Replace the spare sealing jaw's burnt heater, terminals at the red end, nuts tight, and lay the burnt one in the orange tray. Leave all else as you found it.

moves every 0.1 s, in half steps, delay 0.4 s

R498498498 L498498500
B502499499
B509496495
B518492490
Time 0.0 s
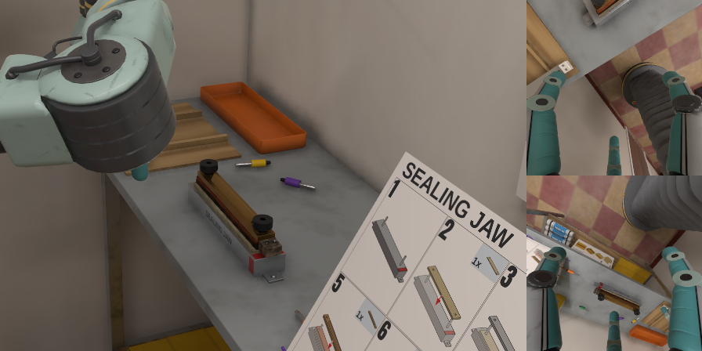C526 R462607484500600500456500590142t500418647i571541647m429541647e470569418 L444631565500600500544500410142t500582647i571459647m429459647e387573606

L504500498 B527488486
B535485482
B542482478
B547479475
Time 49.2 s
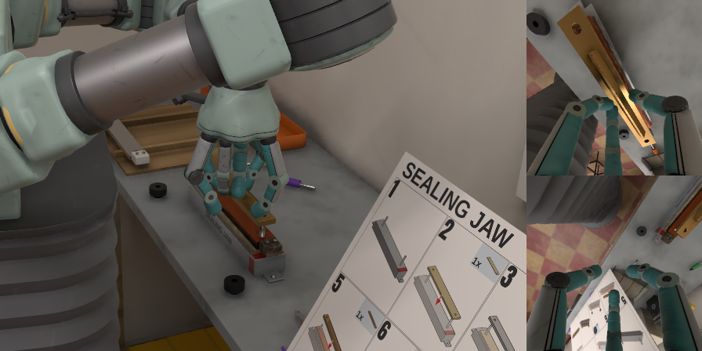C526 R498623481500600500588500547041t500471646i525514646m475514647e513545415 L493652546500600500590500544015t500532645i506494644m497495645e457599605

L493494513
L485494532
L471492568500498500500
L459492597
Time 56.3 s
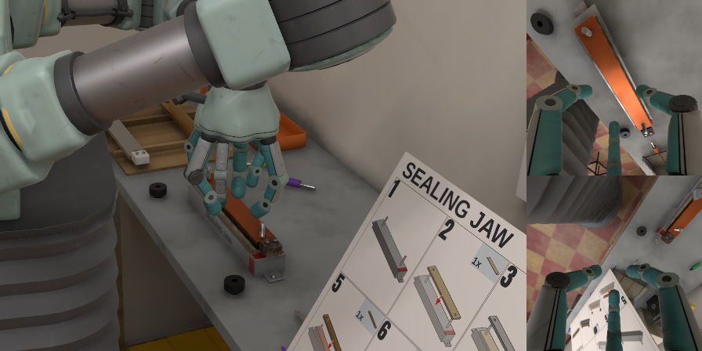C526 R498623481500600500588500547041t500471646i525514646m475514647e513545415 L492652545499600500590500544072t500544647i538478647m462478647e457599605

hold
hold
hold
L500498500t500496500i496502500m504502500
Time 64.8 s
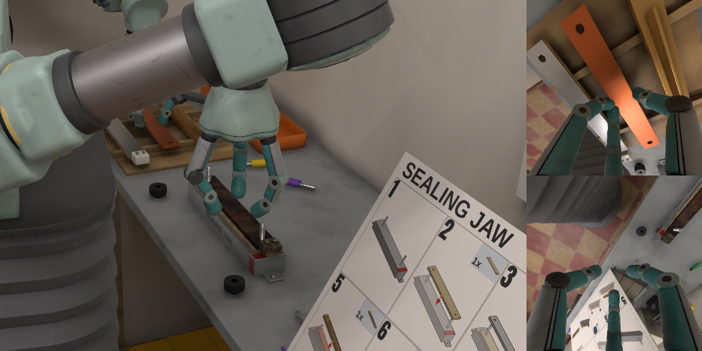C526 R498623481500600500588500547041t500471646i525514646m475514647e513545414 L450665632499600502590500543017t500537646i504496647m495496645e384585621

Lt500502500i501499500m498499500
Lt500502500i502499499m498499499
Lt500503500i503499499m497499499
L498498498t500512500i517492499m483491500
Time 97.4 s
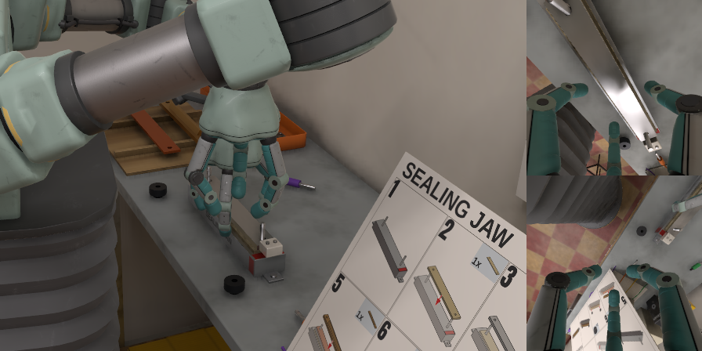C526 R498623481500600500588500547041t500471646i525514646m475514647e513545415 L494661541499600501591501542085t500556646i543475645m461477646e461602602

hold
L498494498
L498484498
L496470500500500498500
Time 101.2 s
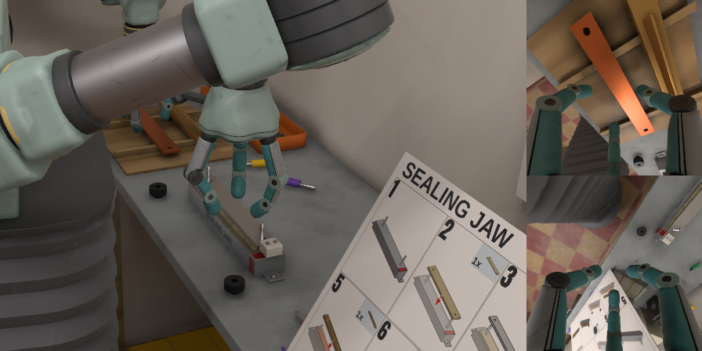C526 R498623481500600500588500547041t500471646i525514646m475514647e513545415 L450662632500600500590500543072t500544647i538478647m461478646e383585621

hold
Lt500495500i496503500m504502500
hold
Lt500495500i495502500m504502500
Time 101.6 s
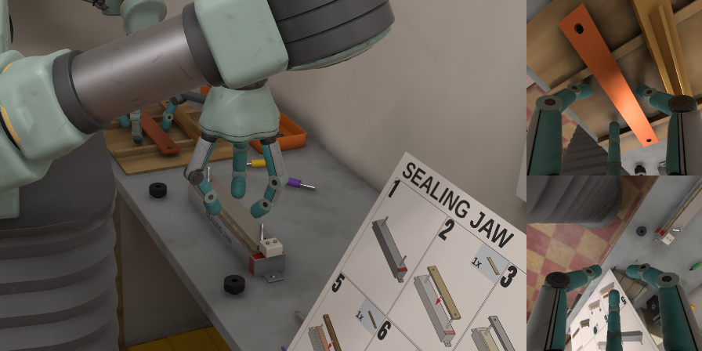C526 R498623481500600500588500547041t500471646i525514646m475514647e513545415 L450667632500600500590500543072t500544647i538478647m461478646e384585621

Lt500494500i495502500m504502500
Lt500499500i495502500m504502500
Li495503500m504502500
Li496503500m504503500
Li496503500m504503500
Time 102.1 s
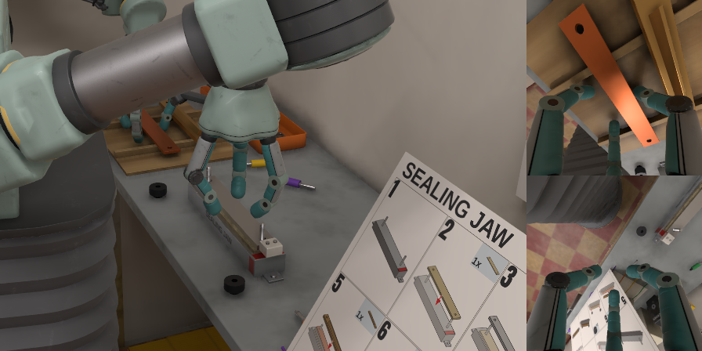C526 R498623481500600500588500547041t500471646i525514646m475514647e513545415 L450667632500600500590500543064t500540647i534480647m465480647e384585621

Li495503500m504503500
Li495503500m504502500
Li495503500m504502500
Li495503500m504502500
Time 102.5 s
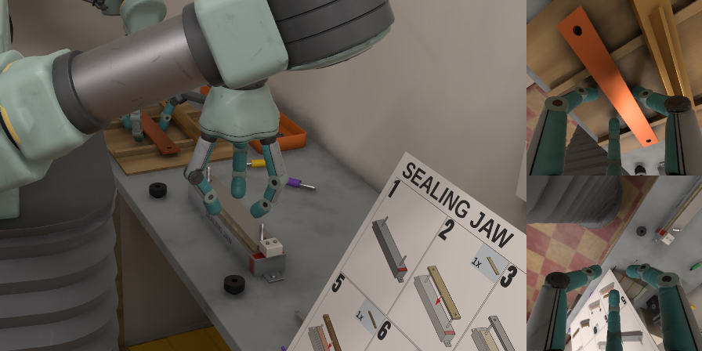C526 R498623481500600500588500547041t500471646i525514646m475514647e513545415 L450667632500600500590500543056t500539647i529483647m469482647e384585621

Li495503500m504502500
Li495503500m504502500
Li495503500m504502500
Li495503500m504502500
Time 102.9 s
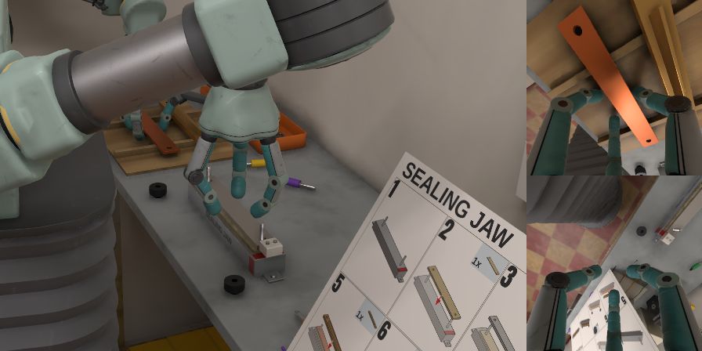C526 R498623481500600500588500547041t500471646i525514646m475514647e513545415 L450667632500600500590500543048t500539647i524487647m474485647e384585621

Li495503500m504502500
Li495503500m504502500
Li495503500m504503500
Li494503499m504503500
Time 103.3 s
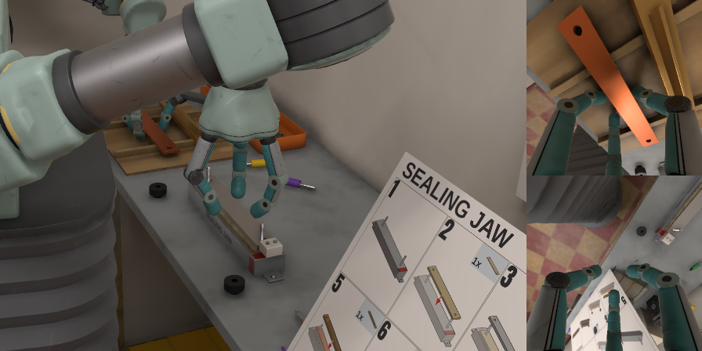C526 R498623481500600500588500547041t500471646i525514646m475514647e513545415 L450667632500600500590500543040t500539647i518490647m478487647e384585621

Li494504499m504503500
Li494504499m505502500
Li494505499m505502500
Li494505499m505503500
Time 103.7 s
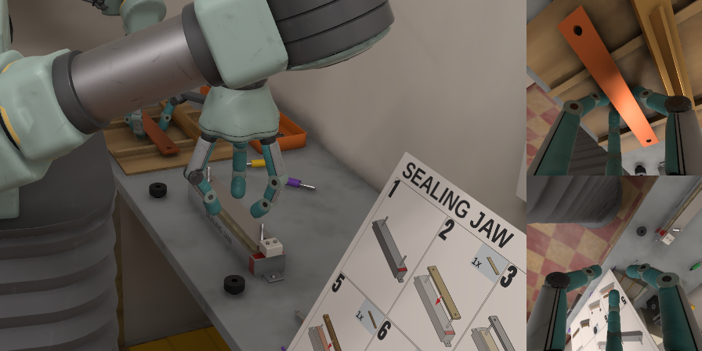C526 R498623481500600500588500547041t500471646i525514646m475514647e513545415 L450667632500600500590500543034t500539647i513492648m483490647e384585621

Lm505503500
Lm505503500
Lm503502499
Lt500483495i480513485m517510488
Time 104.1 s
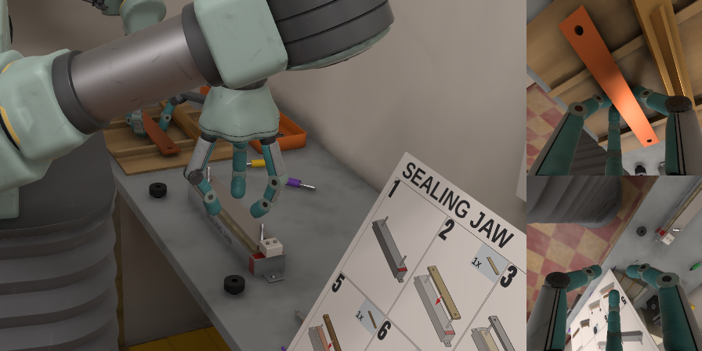C526 R498623481500600500588500547041t500471646i525514646m475514647e513545415 L450667632500600500590500543027t500539647i508494648m488493647e384585621

Lt500467487i466521466m531519470
Lt500457479i459525449m539523454
Lt500459479m538522456
Li460525451
Lt500460480
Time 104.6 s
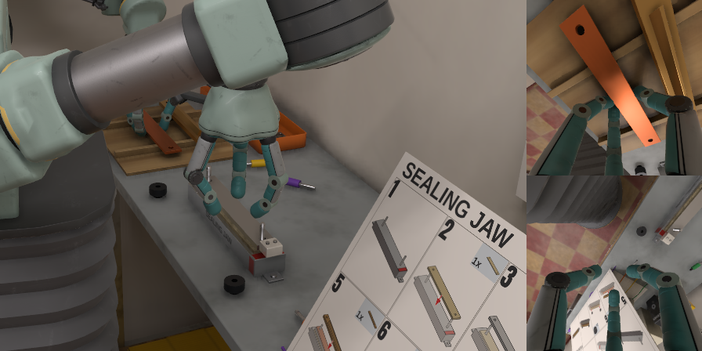C526 R498623481500600500588500547041t500471646i525514646m475514647e513545415 L450667632500600500590500543021t500539647i505496648m493495647e384585621

hold
hold
L500492498
L500488498
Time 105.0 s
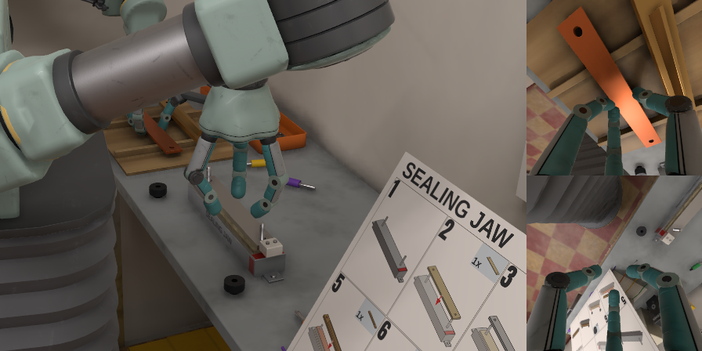C526 R498623481500600500588500547041t500471646i525514646m475514647e513545415 L450667632500600500590500543017t500537646i503496646m494496645e384585621

L500484498
L498482496
L498478496
L498476496
L498472498
L498472498
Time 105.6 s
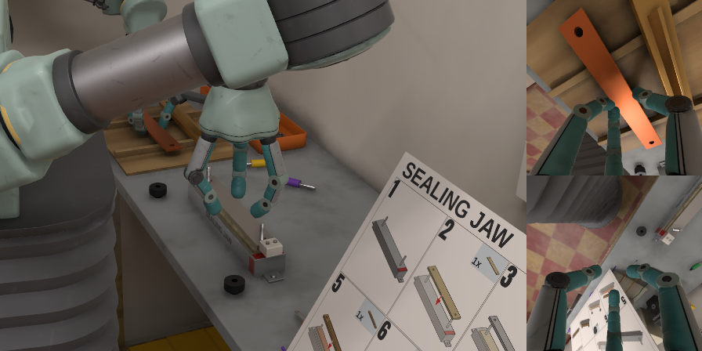C526 R498623481500600500588500547041t500471646i525514646m475514647e513545415 L451666632500600500590500543017t500537646i503496646m494496645e384585621

L500474498
L500480496
L500486496
L498490496
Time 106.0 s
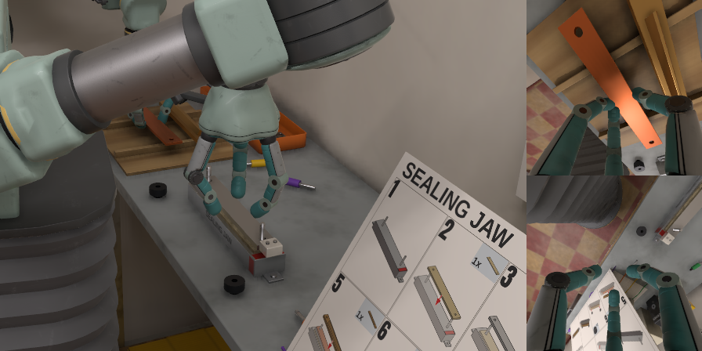C526 R498623481500600500588500547041t500471646i525514646m475514647e513545415 L450663632500600500590500543017t500537646i503496646m494496645e383585621

L498492498
hold
hold
hold
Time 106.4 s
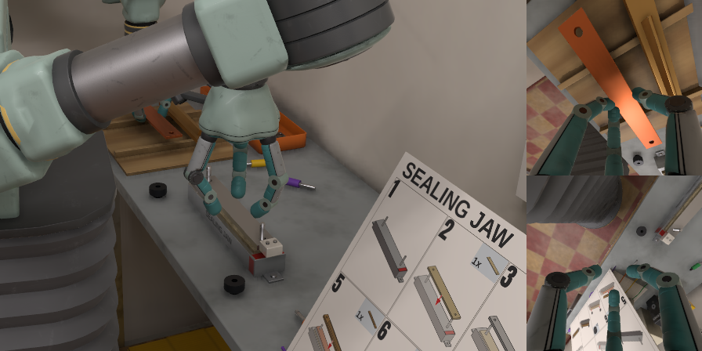C526 R498623481500600500588500547041t500471646i525514646m475514647e513545415 L450660632500600500590500543017t500537646i503496646m494496645e383584621

L504488485
L513482470
L526468445502500498500
L537458419
L551452396
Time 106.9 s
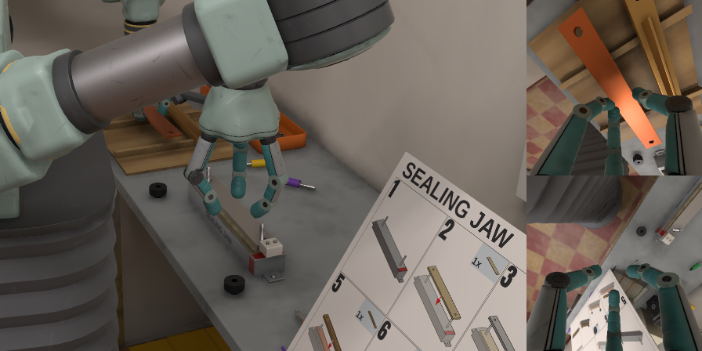C526 R498623481500600500588500547041t500471646i525514646m475514647e513545415 L450660632500600500590500543017t500537646i503496646m494496645e382584621

L557454379
L562466370500502502500e588514514
Re500500504 L563476366e604512510
L563486364e619512505
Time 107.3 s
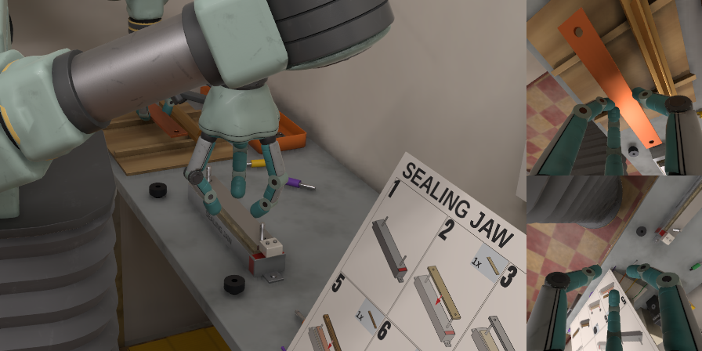C526 R498623481500600500588500547041t500471646i525514646m475514647e513545415 L454656625500600501590499543017t500537646i503496646m494496645e384585621

L563492364e629516498
L561496364e636520489
L561496364502502500500e645516480
L561498364
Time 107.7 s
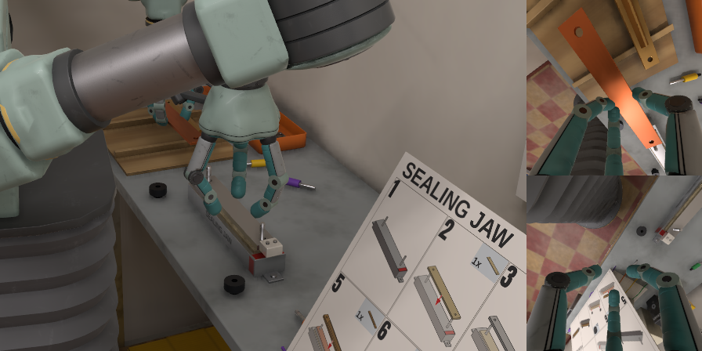C526 R498623481500600500588500547041t500471646i525514646m475514647e513544415 L465650603500600501590500543017t500537646i503496646m494496645e398587623

L561498366
L557498377
L550500390
L542502407
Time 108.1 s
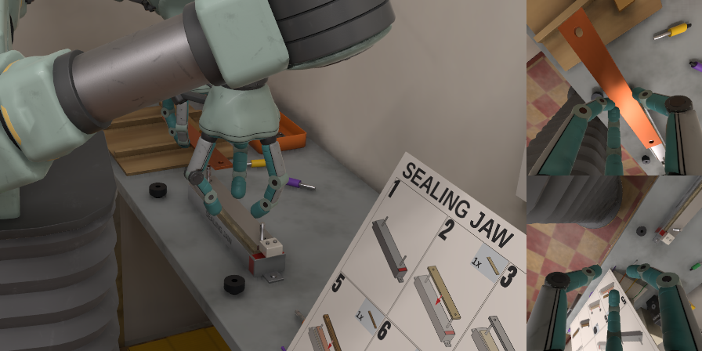C526 R498623481500600500588500547041t500471646i525514646m475514647e512545415 L476650580499600501591500542017t500537646i503496646m494496645e421590622

L535504420
L526504441
L518502460
L508500479
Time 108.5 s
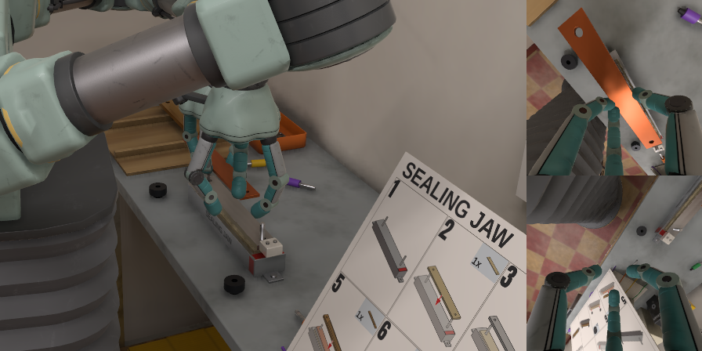C526 R498623481500600500588500547041t500471646i525514646m475514647e512545415 L486650558499600502591500542017t500537646i503496646m494496645e445593613

hold
hold
hold
L496498500498502498500
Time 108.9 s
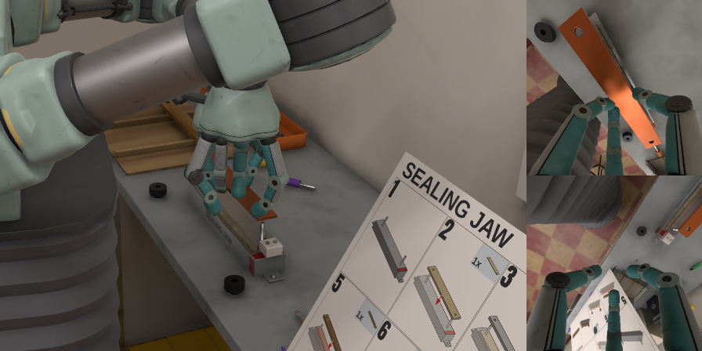C526 R498623481500600500588500547041t500471646i525514646m475514647e512545415 L492652546499600502591500542017t500537646i503496646m494496645e457595606

L494502503
hold
L496500500
L498500498
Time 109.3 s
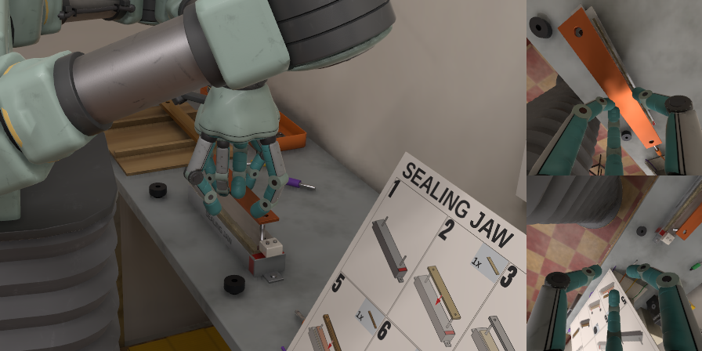C526 R498623481500600500588500547041t500471646i525514646m475514647e512545415 L492652545499600502591500542017t500537646i503496646m494496645e458595605

L498502498
L498502498
L498504498
L498504498
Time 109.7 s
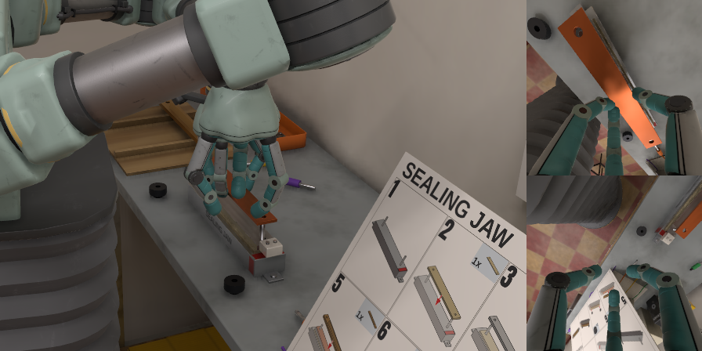C526 R498623481500600500588500547041t500471646i525514646m475514647e512545415 L492653546500600501591500541017t500537646i503496646m494496645e457596606

L498504498
L498502498
hold
hold
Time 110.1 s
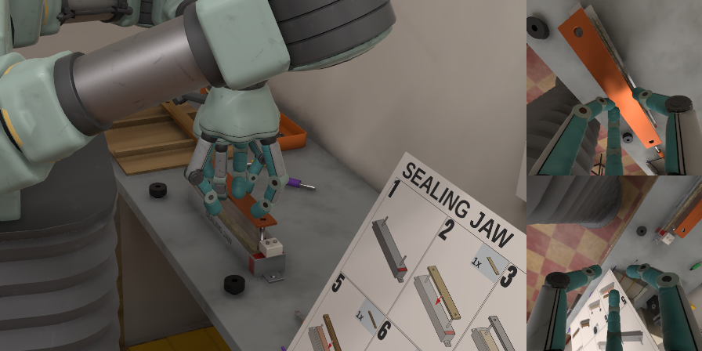C526 R498623481500600500588500547041t500471646i525514646m475514647e512545415 L492654546500600501591500541017t500537646i503496646m494496645e457597606

hold
L498500498
L498506498
L498510498
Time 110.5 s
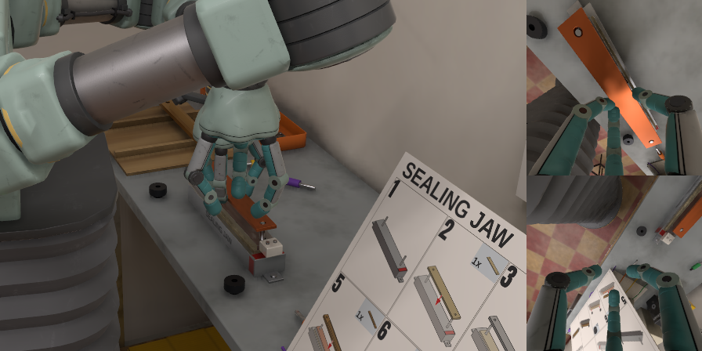C526 R498623481500600500588500547041t500471646i525514646m475514647e512545415 L492656546500600501591500541017t500537646i503496646m494496645e456597606

L500512498
L500510498
L498510498
L498504498
L498502498t500469487i467521466m531519470
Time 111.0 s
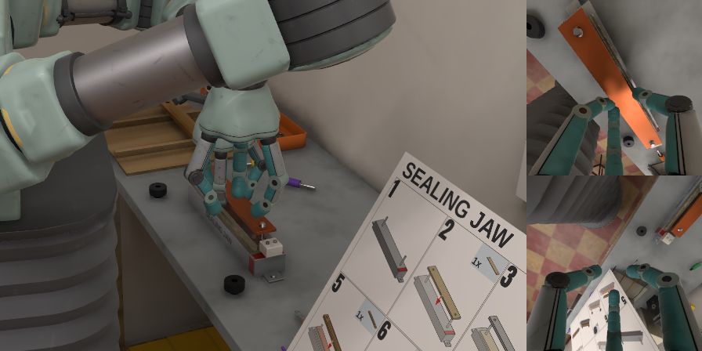C526 R498623481500600500588500547041t500471646i525514646m475514647e512545415 L492657546500600501591500541017t500537646i503496646m494496645e456598606

Lt500489497i487508491m512507492
L498498498t500501500i501500500m499500500
Lt500502500i502499500m499499500
Lt500502500i502499500m498499500
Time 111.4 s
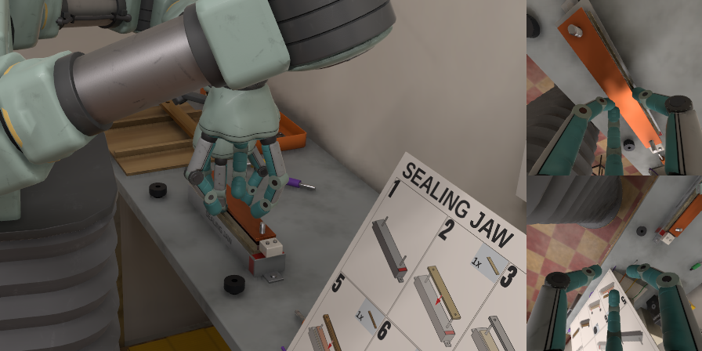C526 R498623481500600500588500547041t500471646i525514646m475514647e512545415 L492659546500600501591500541017t500537646i503496646m494496645e456600606

Lt500503500i502499499m498499499
Lt500512500i516492499m482491500
Lt500519500i534483498m472485501
Lt500513500i530485499
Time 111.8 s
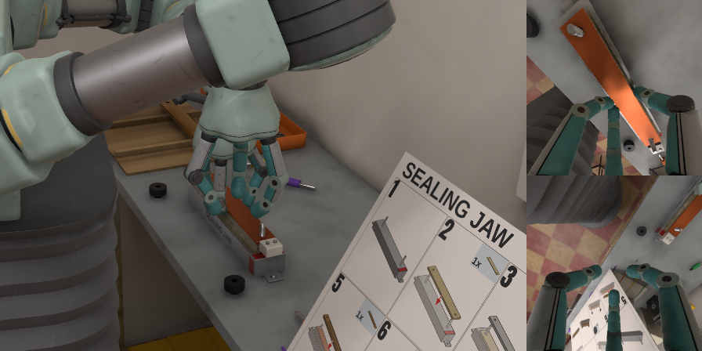C526 R498623481500600500588500547041t500471646i525514646m475514647e512545415 L492660546500600501591500541023t500540646i506494647m492494646e456600606

Lt500504500i519490500m484491500
Lt500496500i507497500m493496500
Lt500494500
Lt500494500
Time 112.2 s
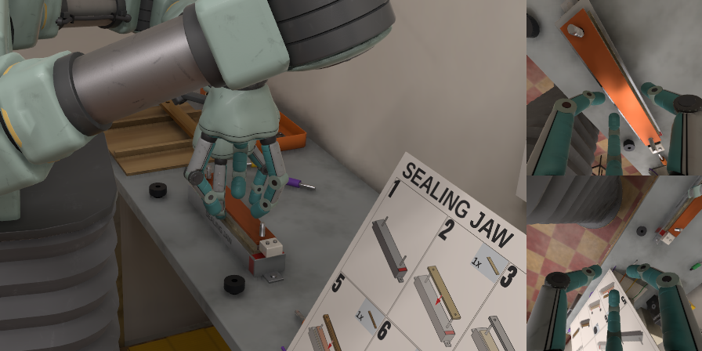C526 R498623481500600500588500547041t500471646i525514646m475514647e512545415 L492660546500600501591500541062t500555646i526484646m473484646e456600606

Lt500494500
Lt500493500
hold
L498496498
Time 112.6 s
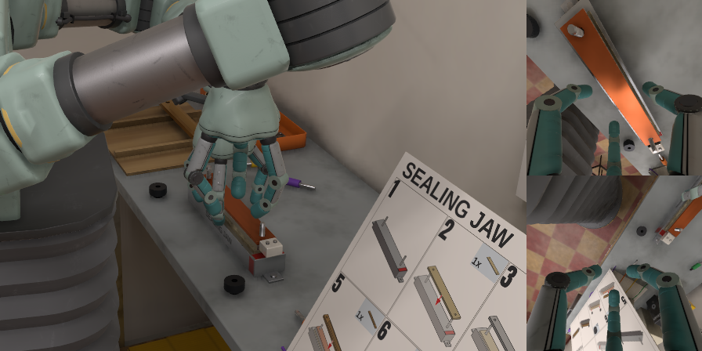C526 R498623481500600500588500547041t500471646i525514646m475514647e512545415 L492660546500600501591500541077t500552646i538478646m463478647e456600606

L498482498
L498466502498502500500
L494452515
L485448532498500500500
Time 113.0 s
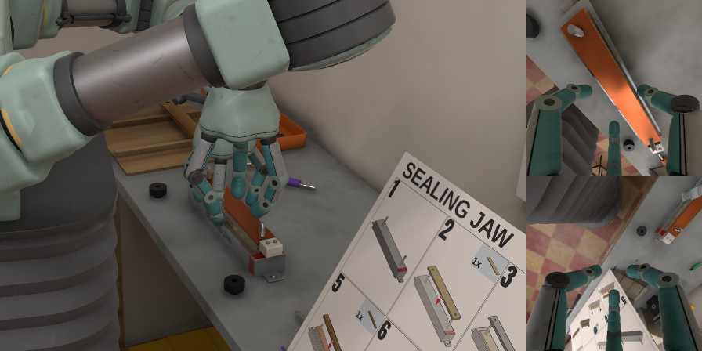C526 R498623481500600500588500547041t500471646i525514646m475514647e512545415 L492660546500600501591500541072t500545646i538478646m462478647e456600606

L476460559
L467476586
L457488618
L447492641500498500500
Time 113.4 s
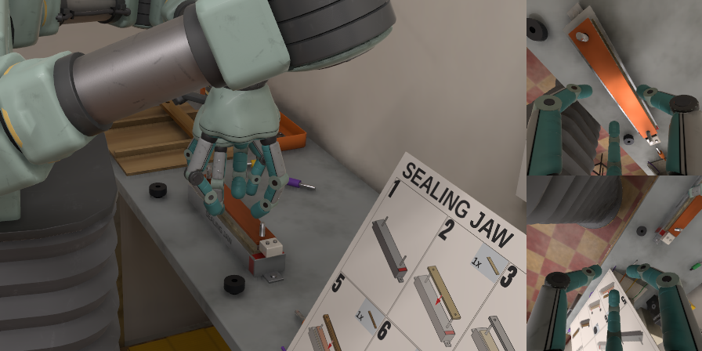C526 R498623481500600500588500547041t500471646i525514646m475514647e512545415 L491654547500600500592500540072t500545646i538478646m462478647e455597607

L443492653
L444494659
L447496659
L452502660502498500500
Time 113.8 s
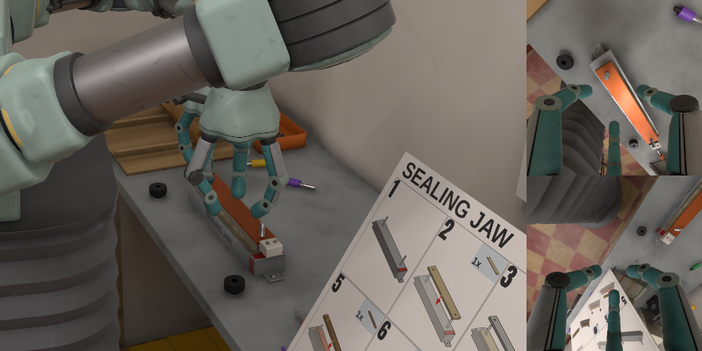C526 R498623481500600500588500547041t500471646i525514646m475514647e512545415 L486650563500600500591500541072t500545646i538478646m462478647e442593615

L458508660
L460514660
L465518657
L468518648
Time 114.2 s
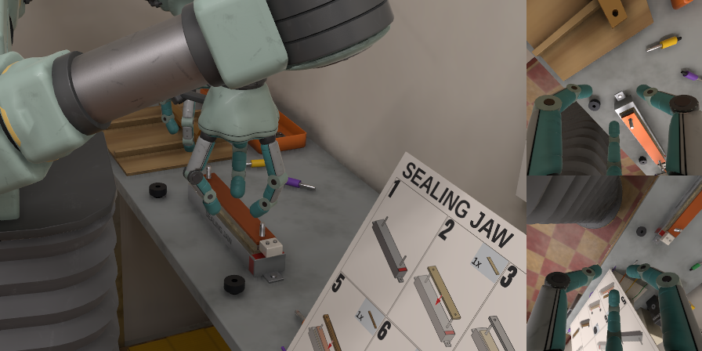C526 R498623481500600500588500547041t500471646i525514646m475514647e512545415 L477650592500600499591500542072t500545646i538478646m462478647e416589622

L474516630502498500500
L479514603
L486508572
L491504545
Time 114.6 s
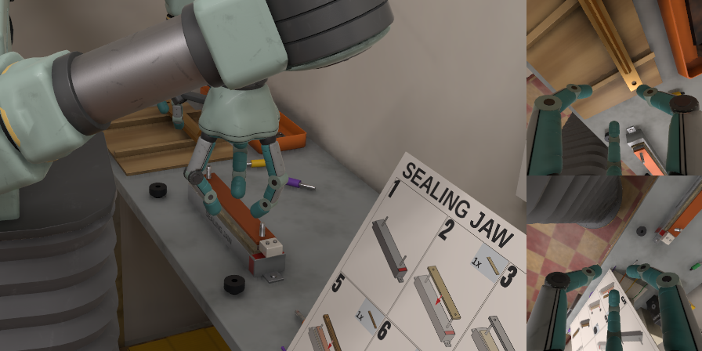C526 R498623481500600500588500547041t500471646i525514646m475514647e512545415 L470653620500600499591500542072t500545646i538478646m462478647e400588623

L494500521
hold
hold
hold
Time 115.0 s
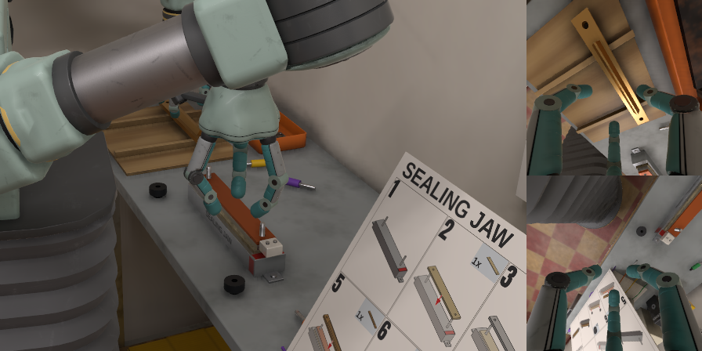C526 R498623481500600500588500547041t500471646i525514646m475514647e512545415 L467656638500600499590500543072t500545646i538478646m462478647e398588623

hold
L498506498
L500518498
L500536498
L500546498
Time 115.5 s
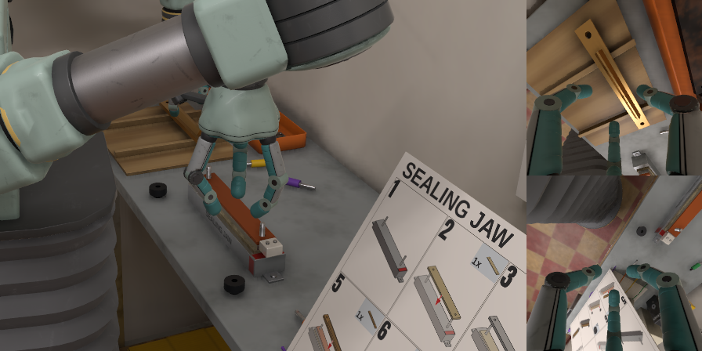C526 R498623481500600500588500547041t500471646i525514646m475514647e512545414 L467656640500600500590500543072t500545646i538478646m462478647e398588623

L498542498
L498528498
L500512496
hold
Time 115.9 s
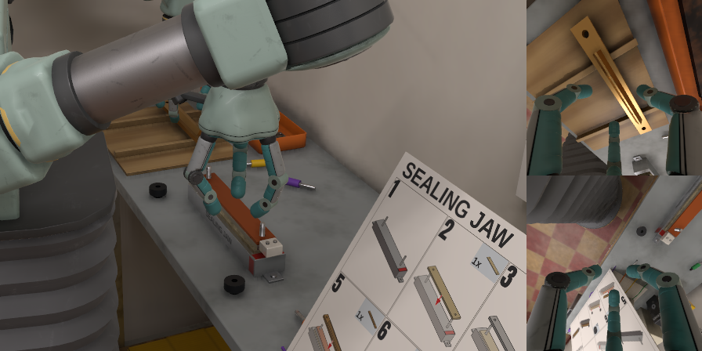C526 R498623481500600500588500547041t500471646i525514646m475514647e512545415 L467660640500600500590500543072t500545646i538478646m462478647e399589623

L500498496
hold
Lt500495500i496502500m504503500
hold
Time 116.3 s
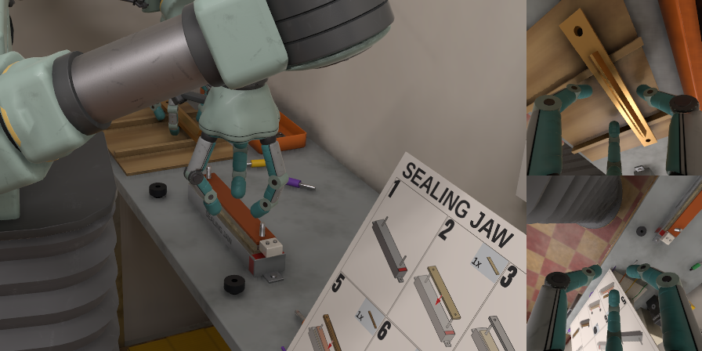C526 R498623481500600500588500547041t500471646i525514646m475514647e512545415 L467666640500600500590500543072t500545646i538478646m462478647e400590623

L498496498t500495500m504503500
Lt500495500i496502500m505502500
Lt500495500i496502500m505502500
Lt500495500i496502500m505502500
Lt500495500i496502500m504503500
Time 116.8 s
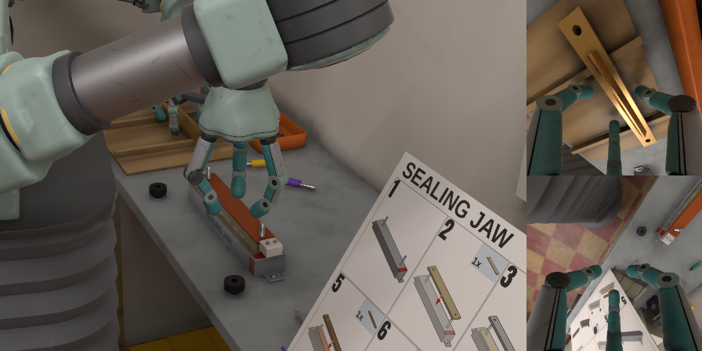C526 R498623481500600500588500547041t500471646i525514646m475514647e512545415 L467666640500600500590500543066t500541646i536479646m465480647e400590623

Lt500501500i496502500m504503500
Lt500501500i496502500m504503500
Li496502500m505502500
Li496502500m505502500
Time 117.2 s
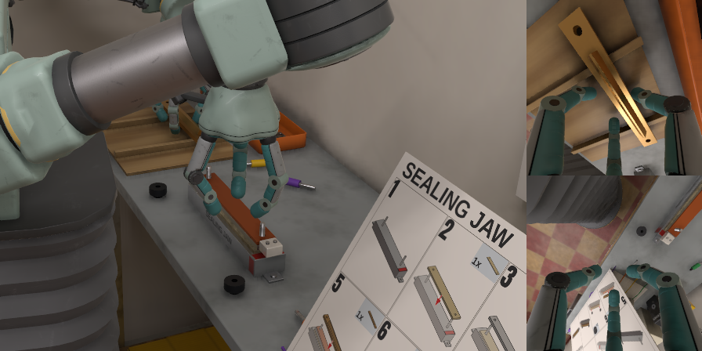C526 R498623481500600500588500547041t500471646i525514646m475514647e512545415 L467666640500600500590500543055t500536646i532482646m470482647e400590623

Li496502500m505502500
Li497502500m504503500
Li497502500m504503500
Li497502500m504503500
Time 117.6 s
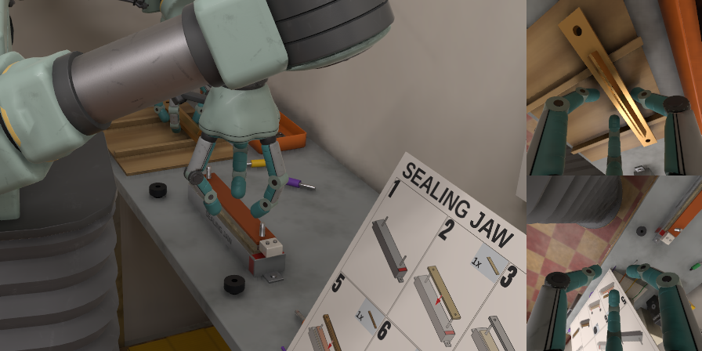C526 R498623481500600500588500547041t500471646i525514646m475514647e512545415 L467666640500600500590500543048t500536647i527484646m475486647e400590623

Li497502500m505503500
Li497502500m505503500
Li497502500m505503500
Li497502500m505503500
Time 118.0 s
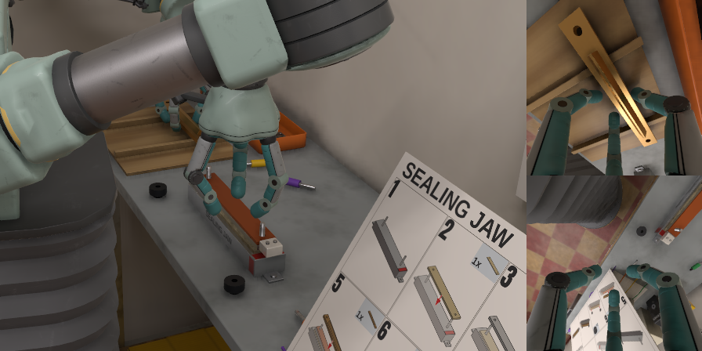C526 R498623481500600500588500547041t500471646i525514646m475514647e512545415 L467666640500600500590500543042t500536647i523486646m480488647e400590623

Li496502500m505503500
Li496502500m505503500
Li496502500m501501499
Li496502500m500500499
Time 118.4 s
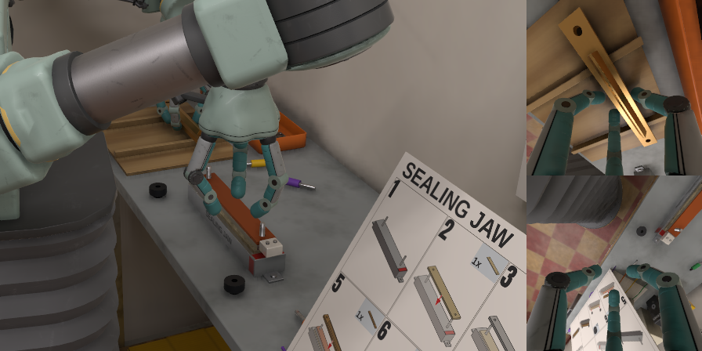C526 R498623481500600500588500547041t500471646i525514646m475514647e512545415 L467666640500600500590500543035t500536647i520488646m485492647e400590623

Li496502500
Li496502500
Li496503500
Li496503500
